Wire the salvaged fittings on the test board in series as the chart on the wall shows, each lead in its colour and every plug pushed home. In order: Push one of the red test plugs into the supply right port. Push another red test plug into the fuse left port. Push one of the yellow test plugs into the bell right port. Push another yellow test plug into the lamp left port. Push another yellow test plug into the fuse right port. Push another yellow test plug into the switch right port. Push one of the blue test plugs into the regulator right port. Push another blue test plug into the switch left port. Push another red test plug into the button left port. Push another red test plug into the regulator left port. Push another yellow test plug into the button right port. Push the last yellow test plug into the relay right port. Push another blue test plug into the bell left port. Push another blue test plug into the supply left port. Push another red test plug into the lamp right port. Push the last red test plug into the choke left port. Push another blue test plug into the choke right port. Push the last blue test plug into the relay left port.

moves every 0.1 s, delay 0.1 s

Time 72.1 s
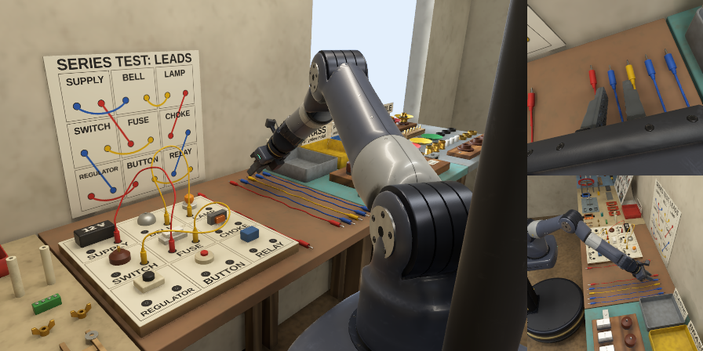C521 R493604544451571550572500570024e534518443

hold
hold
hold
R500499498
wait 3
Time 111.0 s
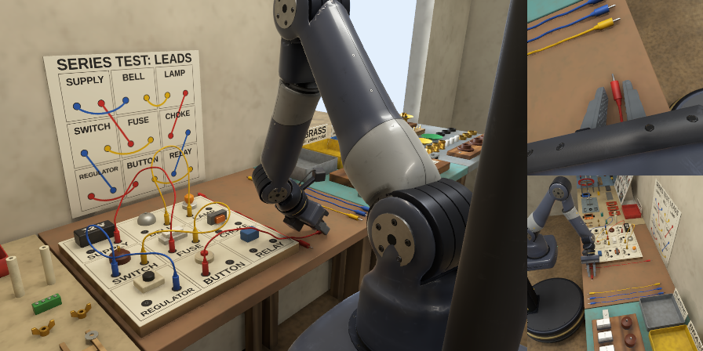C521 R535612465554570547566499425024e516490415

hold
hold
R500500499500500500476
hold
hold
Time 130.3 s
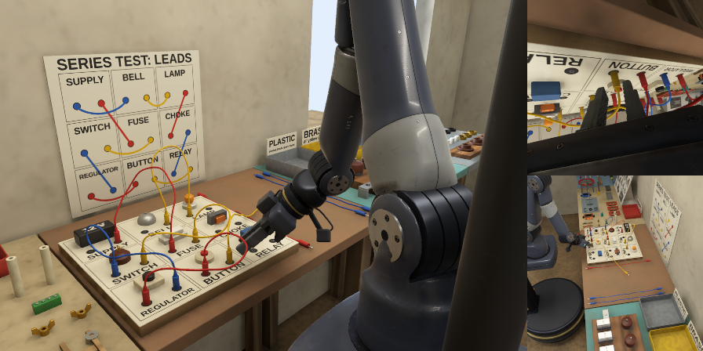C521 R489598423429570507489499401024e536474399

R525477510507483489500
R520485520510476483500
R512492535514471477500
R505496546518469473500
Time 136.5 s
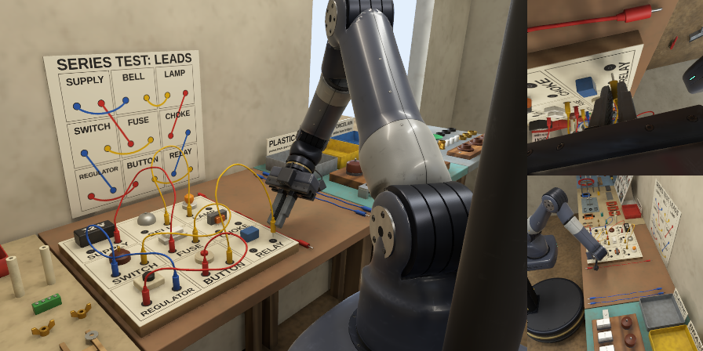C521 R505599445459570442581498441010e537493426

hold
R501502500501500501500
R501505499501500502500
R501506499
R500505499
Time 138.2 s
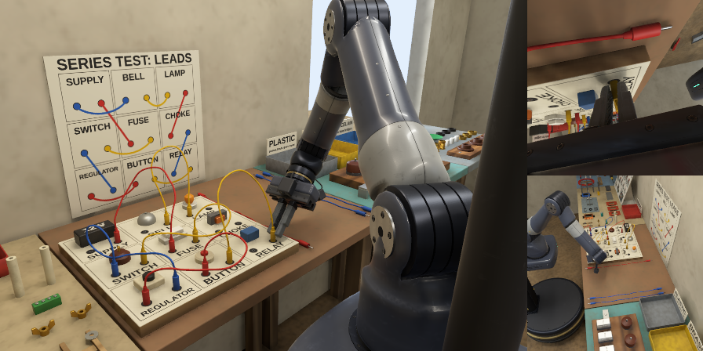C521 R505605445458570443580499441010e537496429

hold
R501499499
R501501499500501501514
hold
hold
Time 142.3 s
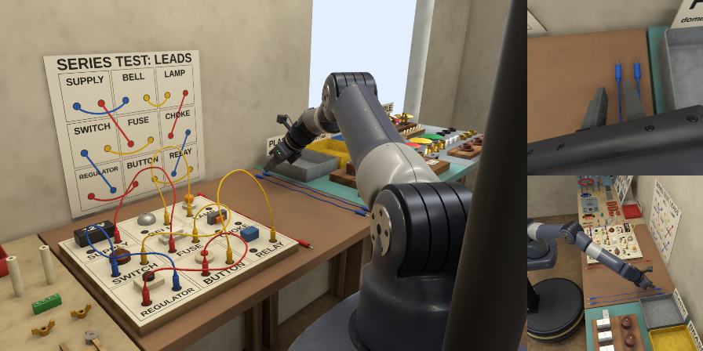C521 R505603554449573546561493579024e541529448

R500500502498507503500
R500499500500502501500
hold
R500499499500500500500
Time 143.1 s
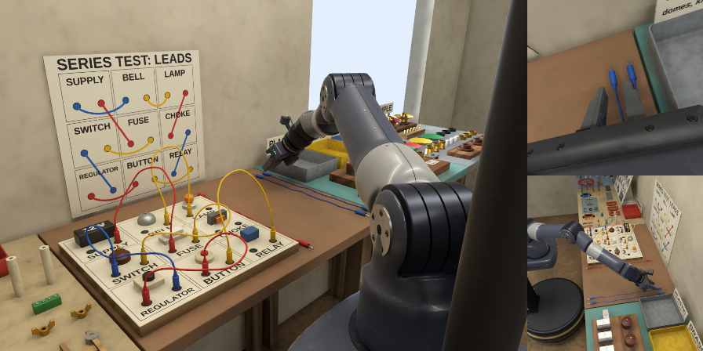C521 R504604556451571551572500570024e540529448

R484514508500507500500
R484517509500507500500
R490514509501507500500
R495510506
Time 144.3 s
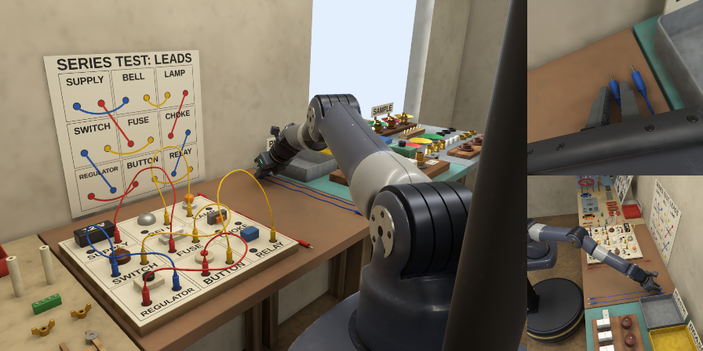C521 R498613561458571556580500560012e534540450

hold
hold
R500494499500499499500
R500488498501498497500
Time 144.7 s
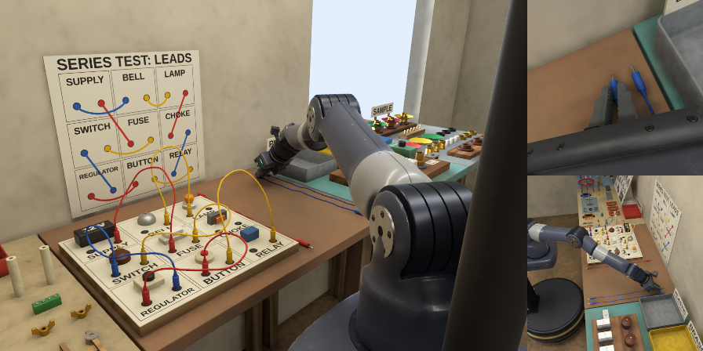C521 R498613561458571556580500560010e534540450

R500479494503495492500
R501471488504492486500
R501462478506488478500
R500458468507484471500
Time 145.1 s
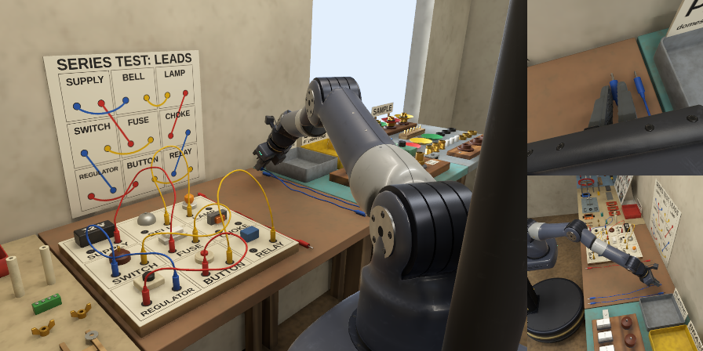C521 R498603558464575556572485567010e533531448

R497458458507479466500
R497462452506476464500
R494466447507474463500
R491470444507473464500
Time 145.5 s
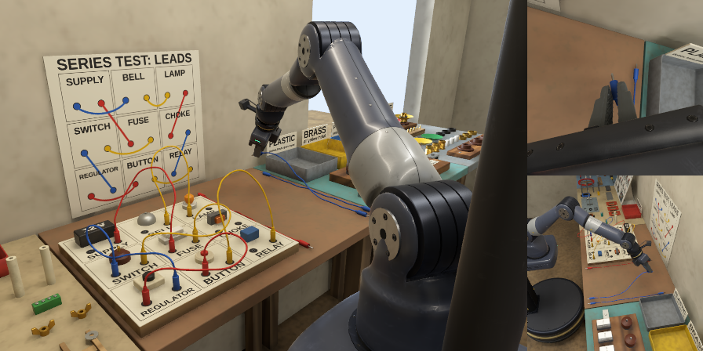C521 R496586539486582556529450581010e527506434

R488475443506472465500
R485478442506470465500
R481481442506469467500
R477484442506468468500
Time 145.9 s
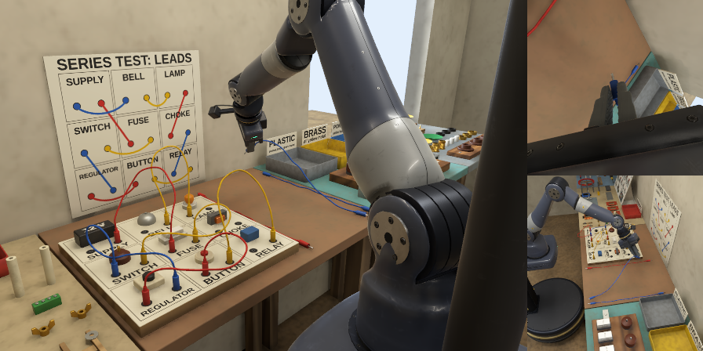C521 R489575515502579561464443574010e522488416

R475488443507468470500
R471491444507467472500
R468495445506468475500
R465499446506469478500
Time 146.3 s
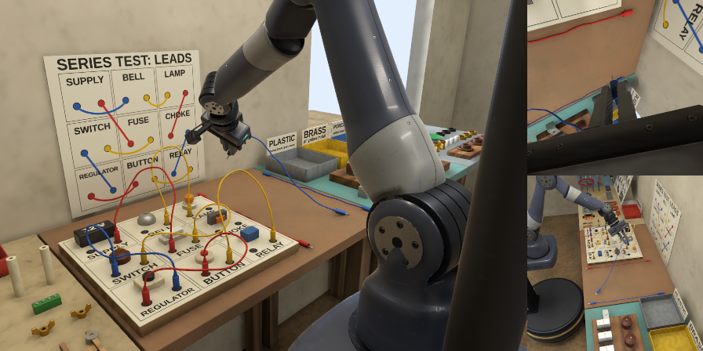C521 R477570491503571571414465538010e519478398

R462503449505472482500
R459508450504475485500
R457514453502479489500
R457518458500482493500
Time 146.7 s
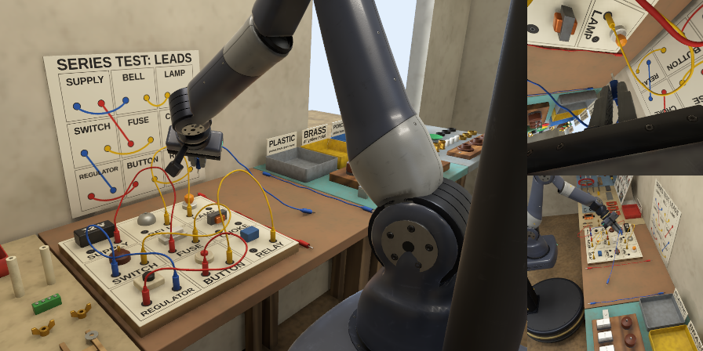C521 R459572469492566574401489498010e515476388

R456525464499486495500
R457531471498490496500
R461537482497493496500
R468538492498495497500
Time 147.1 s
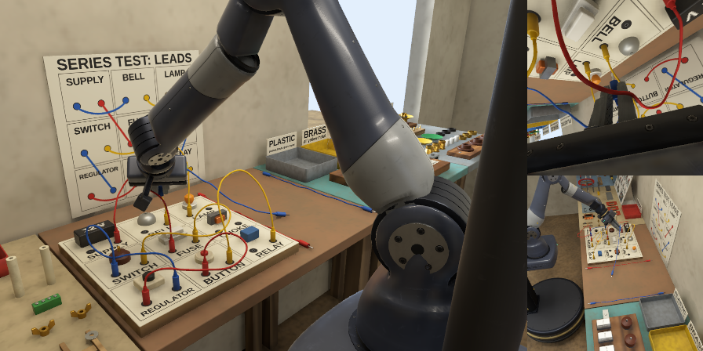C521 R440584454483569571402497480010e503481385

R478534500499497498500
R486526504499499499500
R493517505499500499500
R498509504
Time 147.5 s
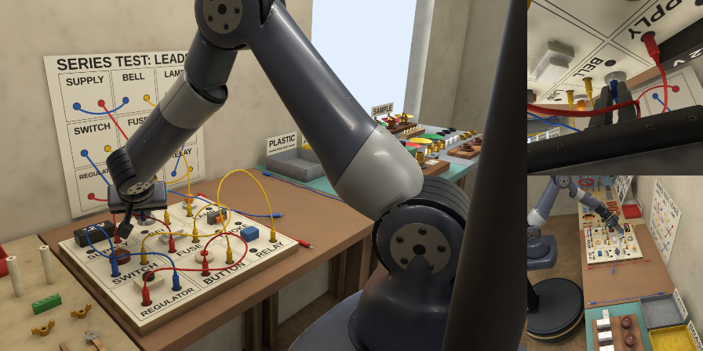C521 R430598455484571569403500476010e491491389

R501503502
hold
hold
hold
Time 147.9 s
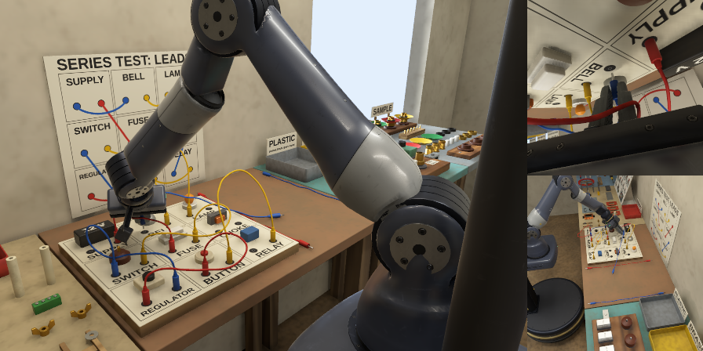C521 R430600456484571569403501476010e489493390

hold
hold
R502499501
hold
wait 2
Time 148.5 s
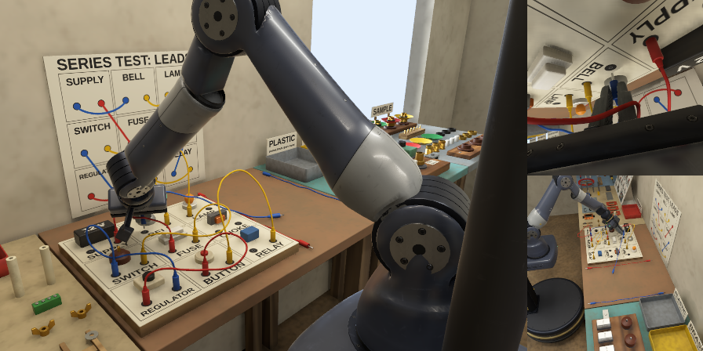C521 R430599456484571569403501476010e489493390

hold
R501502500
R501505500501500499500
R501506500
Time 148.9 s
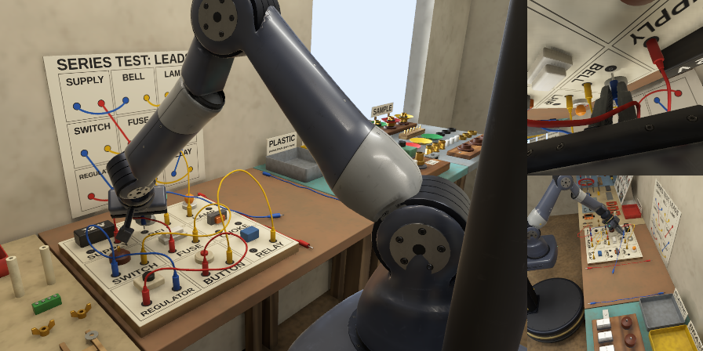C521 R431600456484571569403501477010e489493391

R501504500
R501504500
R501505500
R501508500
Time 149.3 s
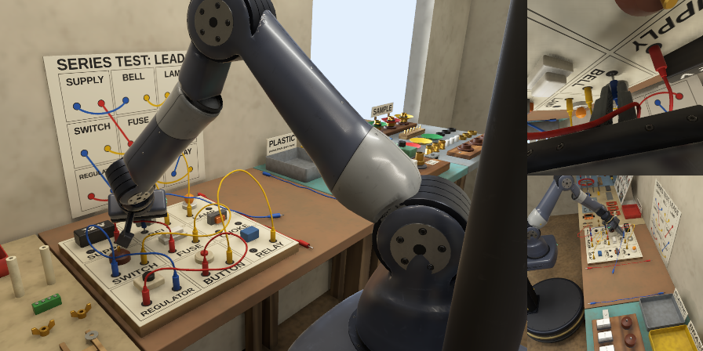C521 R430602456484570569403502476010e488495391

R501509501
R501509501
R501509501
R501507501
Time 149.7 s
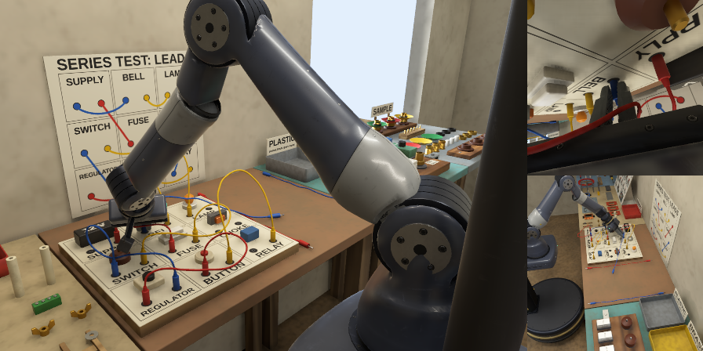C521 R430605456484570570403502477010e486497391

hold
R501502501
R502498501
hold
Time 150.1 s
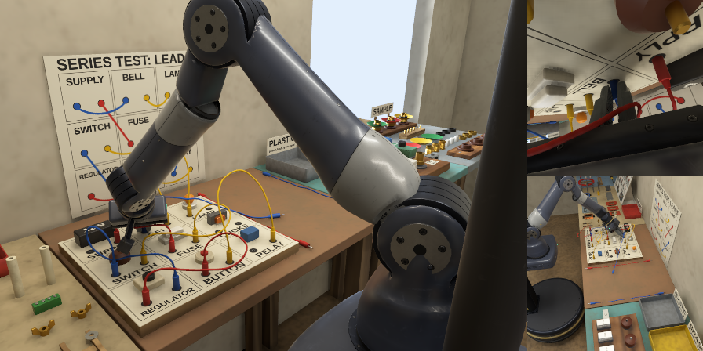C521 R430605456484570569403502477010e486497391

hold
R501499500
R501501500500501500514
hold
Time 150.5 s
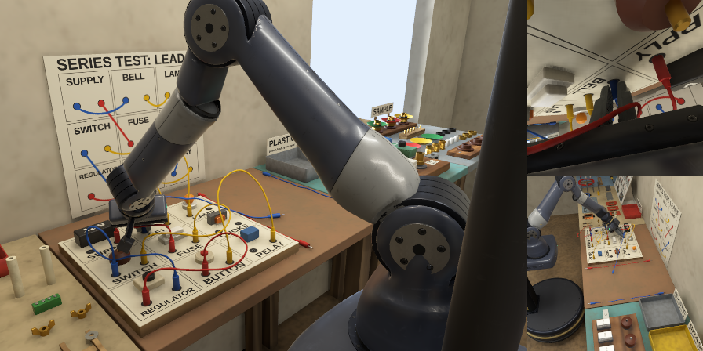C521 R430605456484571569403502476011e486497392

hold
R501499500
hold
R502494497
R503487493
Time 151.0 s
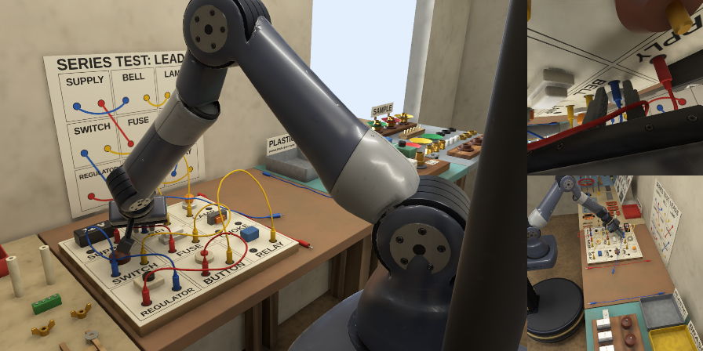C521 R430606456485571569403502477024e486497392

R503476489
R504466488
R504453489501500500500
R504443491
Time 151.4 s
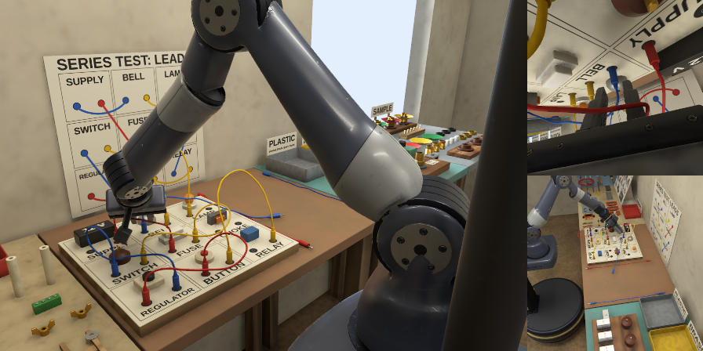C521 R431596452485571569403502477024e491490387

R503436495500499498500
R505437500501498495500
R512443504502495488500
R521452507502491480500
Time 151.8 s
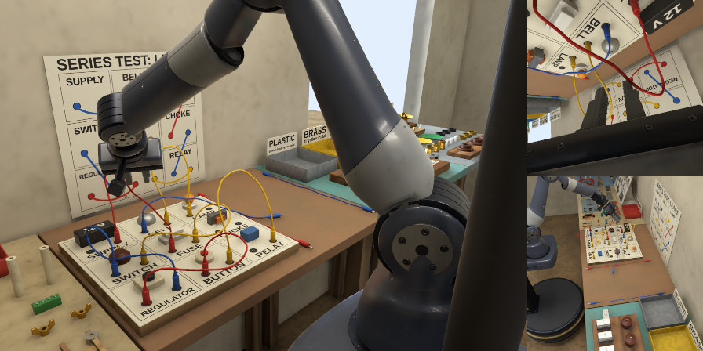C521 R433570450486570570403505475024e504479381

R532466512501487471500
R542479517499485464500
R549490521495483459500
R553498523490482457500
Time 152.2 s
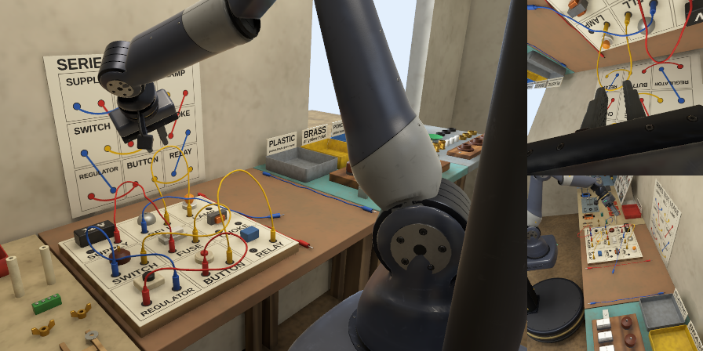C521 R445554454503572569419542459024e512475379

R554507525485482458500
R554514526480482459500
R552521526476482462500
R549527526472482465500
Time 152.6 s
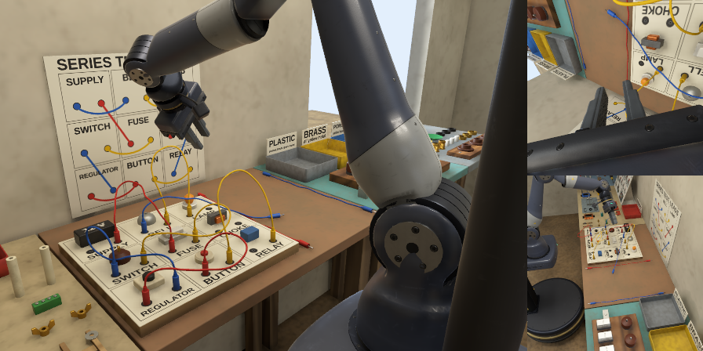C521 R468556464532576556470564430024e512476386

R543533524469481470500
R538538522467481474500
R530544517471483481500
R521548511478486487500
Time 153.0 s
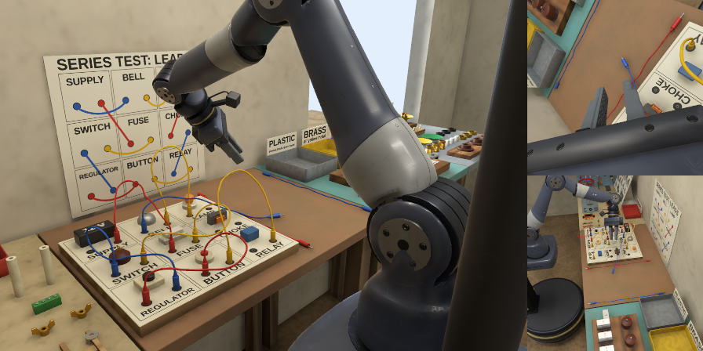C521 R488570474555577532517527405024e508485402

R512546506486491492500
R506539502493496496500
R503528500497498499500
R501517499
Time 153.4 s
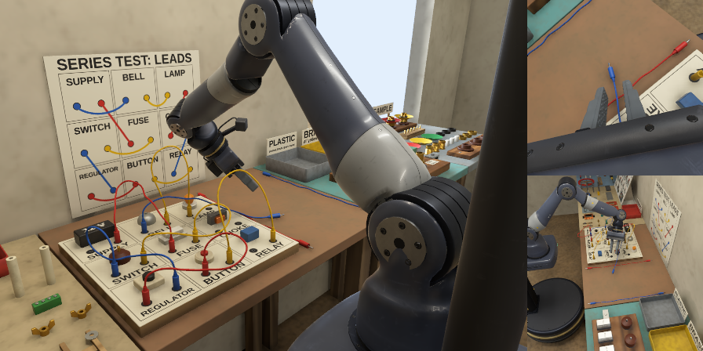C521 R494590477562576521532500405024e503496413

R500507499
hold
hold
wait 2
R505503502501499500500
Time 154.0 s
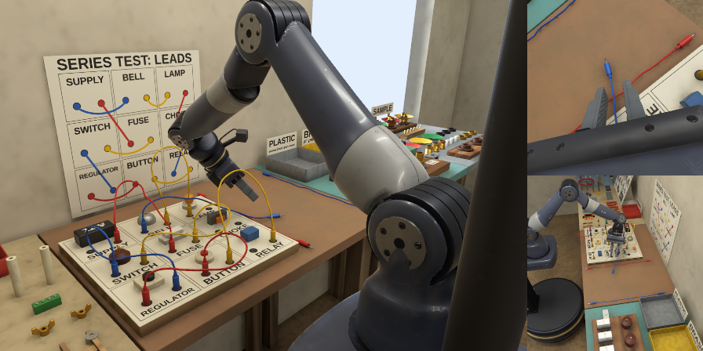C521 R494595477561576521533499406024e502498414

R509508506502499499500
R514515510502498498500
R518520513502498497500
R521524514501498496500
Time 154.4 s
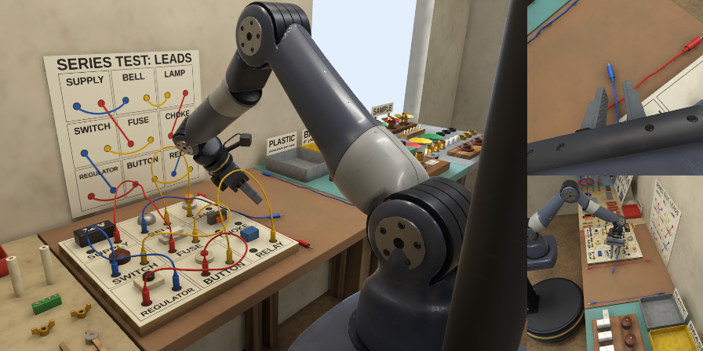C521 R497599480562575524535501406024e502500416

R522525513501498496500
R518521509501499497500
R513516506
R508509503
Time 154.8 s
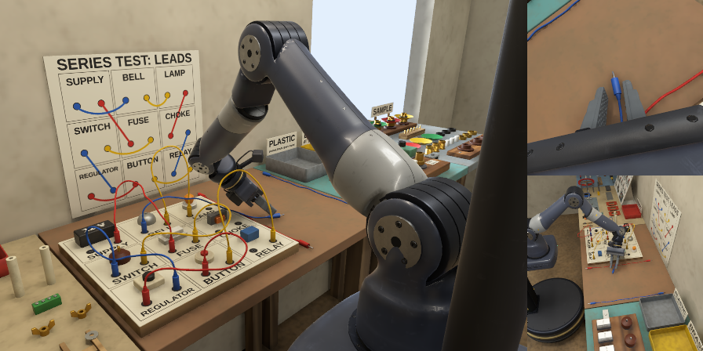C521 R506609485566571526537500407024e502507422

R505504501500500500500
R503501500
hold
hold
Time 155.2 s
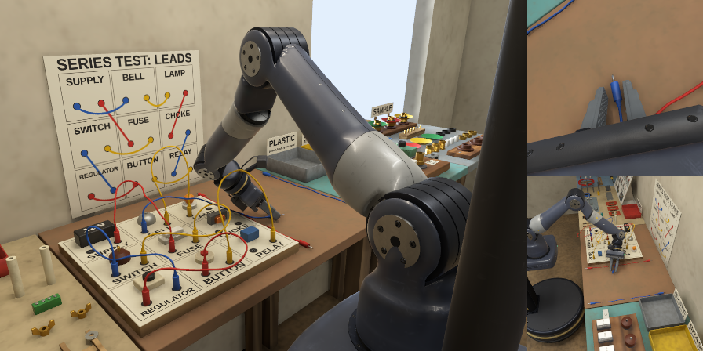C521 R508612486566571526537500407024e503508424

R500499499500500500476
hold
hold
hold
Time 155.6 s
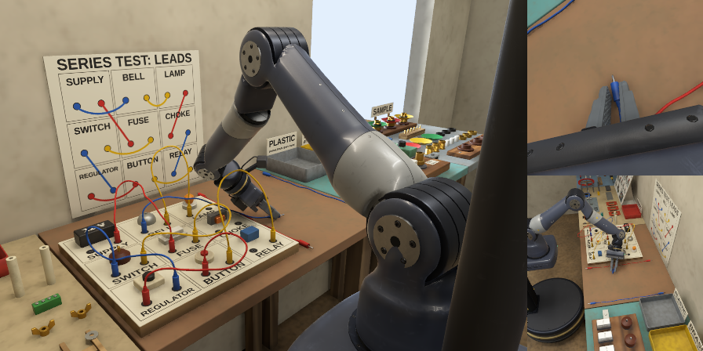C521 R508612486566570526537500407011e502508424

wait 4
R500500499
hold
hold
hold
R499495499
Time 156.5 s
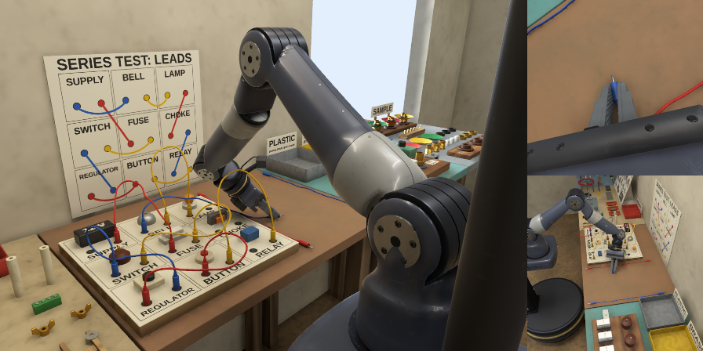C521 R508612486566570526537500407010e502508424

R496488498501499501500
R491476498503498502500
R485465497504497503500
R479453495505496505500
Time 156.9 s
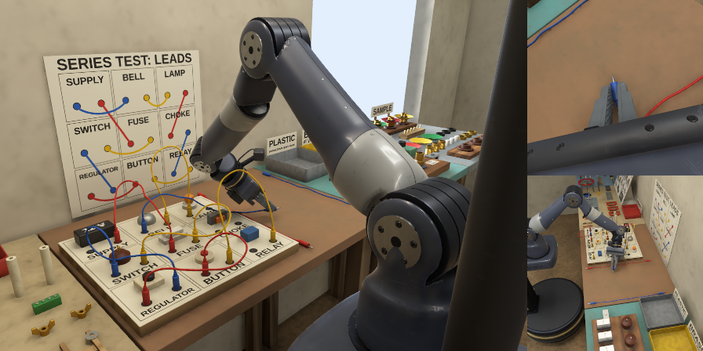C521 R504605486564571529539503408010e503505421

R475446493507495506500
R473443488508494506500
R471444481507493506500
R470449472505491506500
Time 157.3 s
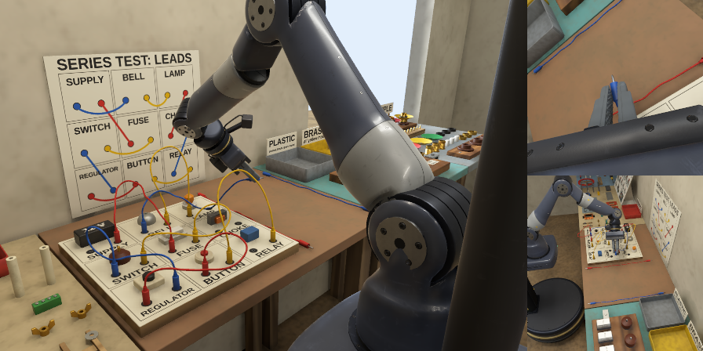C521 R493582482555572542546516413010e506491408

R470456463504489505500
R469465455503487503500
R468473451502486503500
R465479447503487504500
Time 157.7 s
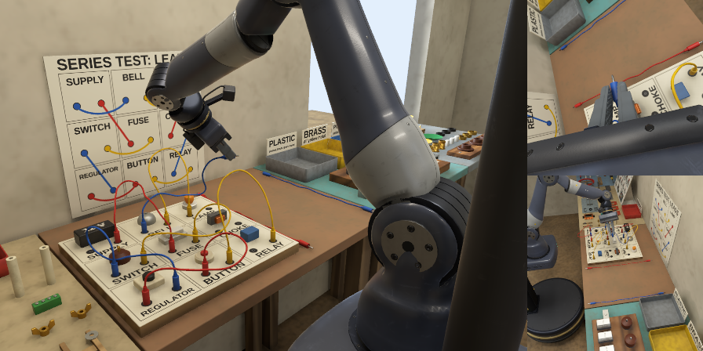C521 R478564465541572555559525423010e511478391

R464484446504489507500
R462489447506492512500
R459492448508496517500
R456495450509500524500
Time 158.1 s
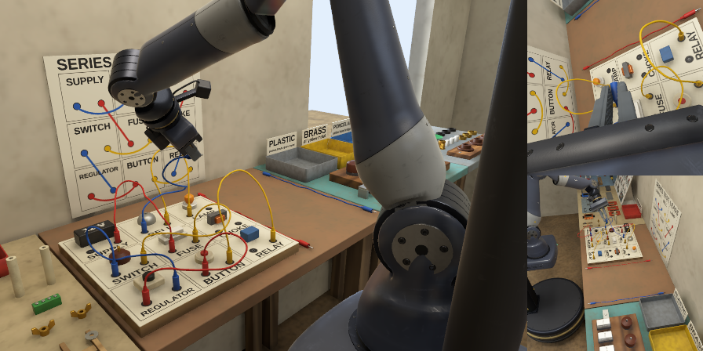C521 R461557442523571567565540435010e515472376

R453497452508504532500
R452499458505508537500
R451501465501510541500
R453505473496513543500
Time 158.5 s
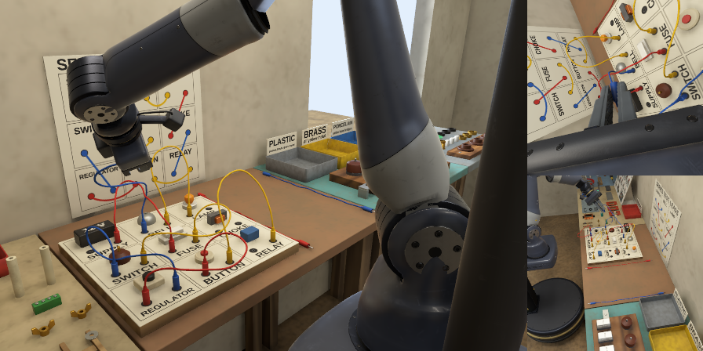C521 R440556422495567574533571438010e515472367

R455508480492514543500
R457512489489516542500
R460516498485518542500
R465522508481519539500
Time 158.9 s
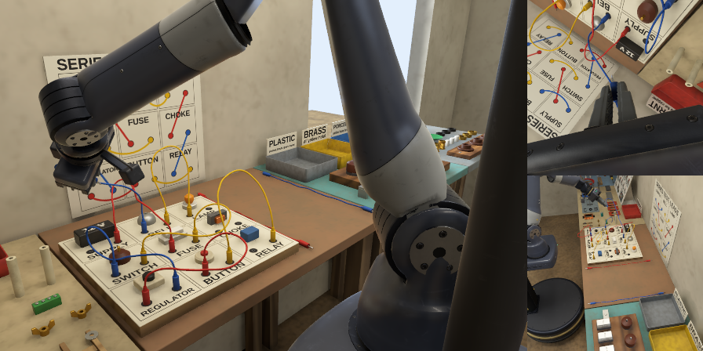C521 R420560415469563571471565430010e509474365

R470529517478519536500
R477538524478519531500
R484546529479519525500
R492550530483516516500
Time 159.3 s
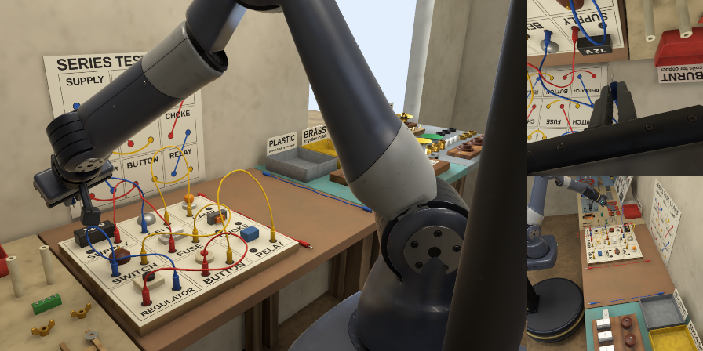C521 R408574422457565563428517432010e499480371

R498552528487512508500
R501546522492508502500
R504536515496505499500
R504523509498502498500
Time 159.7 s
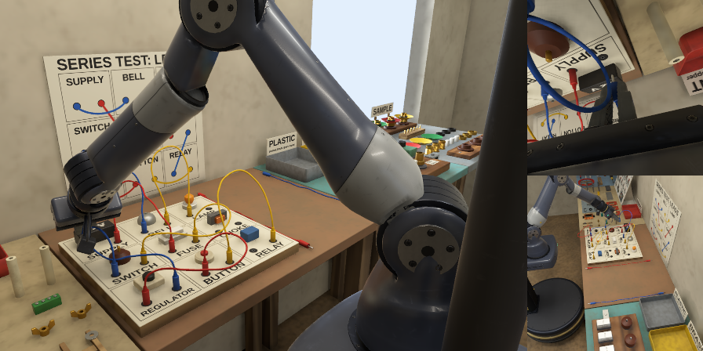C521 R407595432460570559417499444010e487491380

R503512505
R502504501500500499500
hold
R501499500
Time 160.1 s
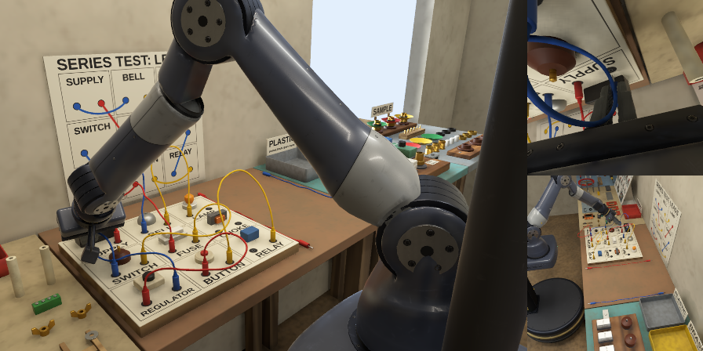C521 R408600434462572558417500445010e484495382

hold
hold
hold
hold
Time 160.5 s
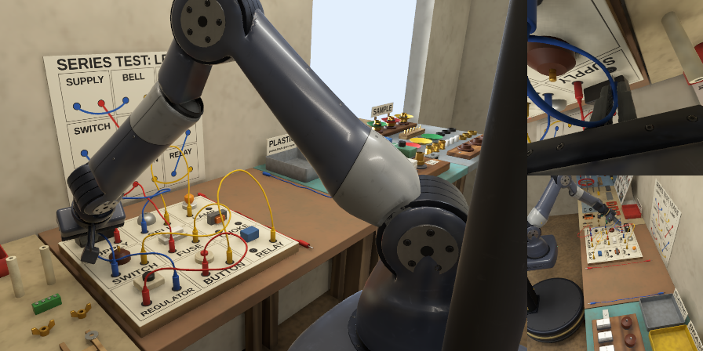C521 R408600434462572558417501445010e484495382

hold
R502499501
hold
hold
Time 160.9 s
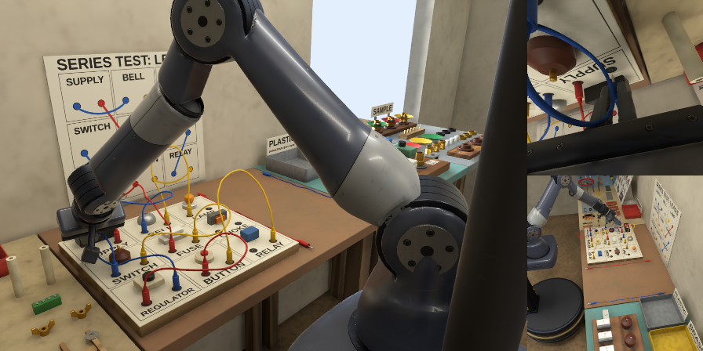C521 R408600434462572558417501445010e484495382

hold
R501501500
R501503500
R501504500
R501504500
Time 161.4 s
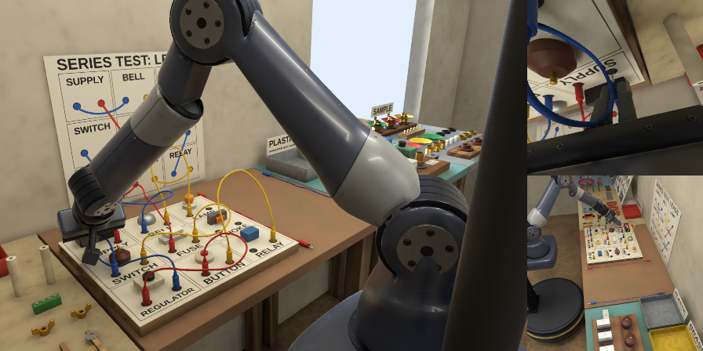C521 R408601434462572558417500445010e484495382

R501504500
R501503500
R501502500
R501503500
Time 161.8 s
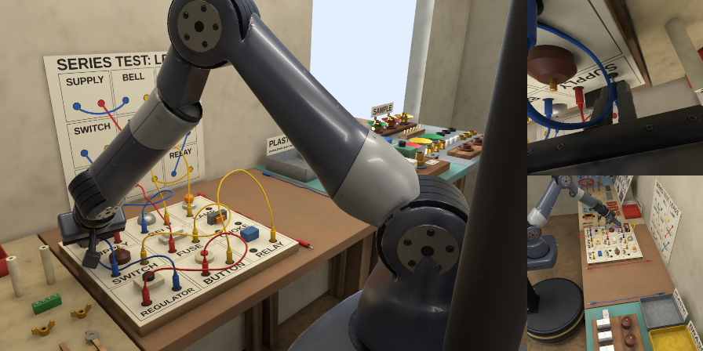C521 R408603434462572558417500445010e483496382

hold
hold
R501501501
R501503501
R501505501
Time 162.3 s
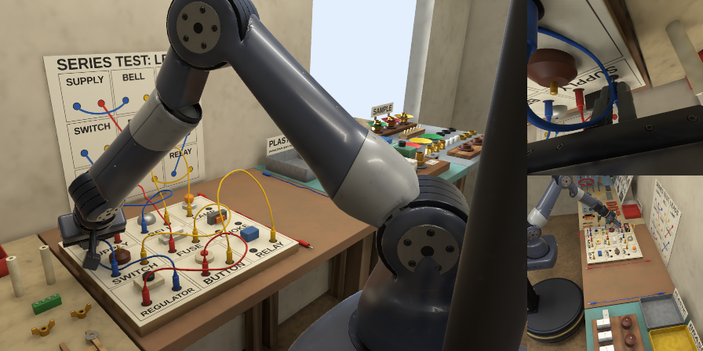C521 R408604434462572558417501445010e483497382

R501507501
R501508501
R501509501
hold
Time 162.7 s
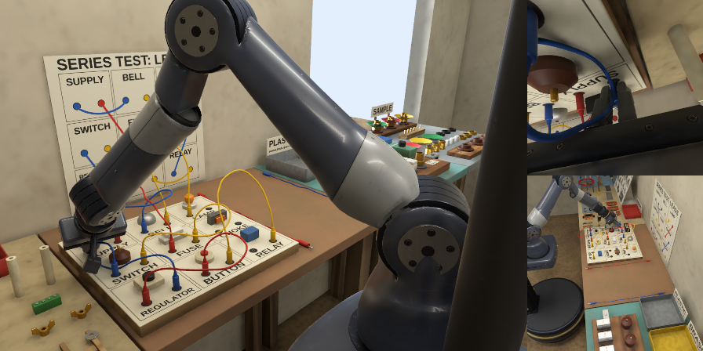C521 R408605434461571559417500445010e482498383

hold
R501501500
R501498500
hold
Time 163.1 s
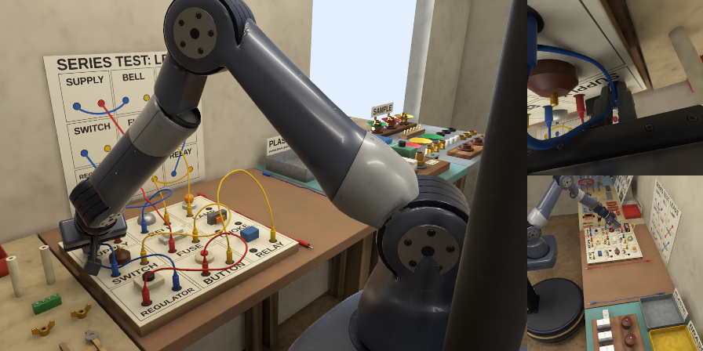C521 R408606434461571559417500445010e481498383

R501497501
hold
hold
R501499500
